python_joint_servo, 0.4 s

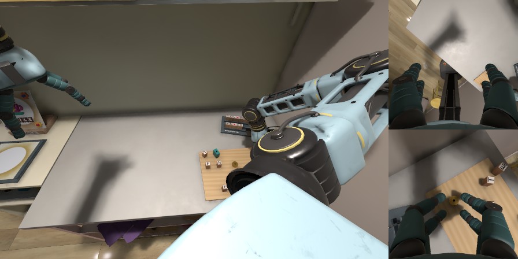R joints 47 111 -93 114 78 -71 -100, 134 -554 884, -44 -16 -88, -32 95 -1, 26, tips 19 -21 131, 19 21 131, -19 21 131, -19 -21 131. L joints 122 -5 -106 48 -54 98 -39, 513 -31 1225, 0 0 -100, 0 -100 0, 112, tips 19 66 131, 19 -66 131, -19 -66 131, -19 66 131. Torso joints 762. Base. Camera 105 -60 1459, 44 -48 -76, -74 -68 0
right.servo_j([0.818, 1.938, -1.621, 1.983, 1.365, -1.246, -1.749])
right.gripper.move(0.026)
right.move_thumb(0.019, -0.021, 0.131)
right.move_index(0.019, 0.021, 0.131)
right.move_middle(-0.019, 0.021, 0.131)
right.move_ring(-0.019, -0.021, 0.131)
left.servo_j([2.125, -0.079, -1.854, 0.840, -0.949, 1.716, -0.687])
left.gripper.move(0.112)
left.move_thumb(0.019, 0.066, 0.131)
left.move_index(0.019, -0.066, 0.131)
left.move_middle(-0.019, -0.066, 0.131)
left.move_ring(-0.019, 0.066, 0.131)
torso.move(0.762)
base.move(0.000, 0.000, 0.000)

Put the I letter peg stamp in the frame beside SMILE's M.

right.servo_j([0.765, 2.136, -1.801, 2.239, 1.279, -1.083, -1.560])
right.move_thumb(0.019, -0.022, 0.130)
right.move_ring(-0.019, -0.020, 0.131)
left.servo_j([2.124, -0.080, -1.854, 0.838, -0.950, 1.716, -0.688])
